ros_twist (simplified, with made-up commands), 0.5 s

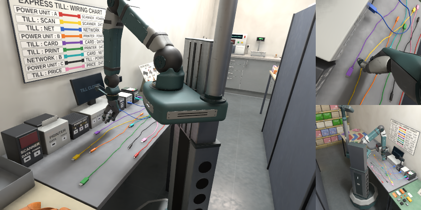R 309 -241 861, 47 38 -80, -62 -50 -60, 0, tips 53 55 112, 21 45 120, 5 37 70. Base. Camera 291 746 1343, -24 -90 -36, -97 24 5

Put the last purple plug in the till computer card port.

twist: {linear: {x: 0.065, y: 0.037, z: -0.074}, angular: {x: 0.00, y: -0.01, z: 0.31}}
gripper: {position: 0.000}
thumb: {thumb_x: 0.000, thumb_y: 0.000, thumb_z: 0.000}
index: {index_x: 0.000, index_y: 0.000, index_z: 0.000}
middle: {middle_x: 0.000, middle_y: 0.000, middle_z: 0.000}
cmd_vel: {linear: {x: 0.000, y: 0.000}, angular: {z: 0.000}}
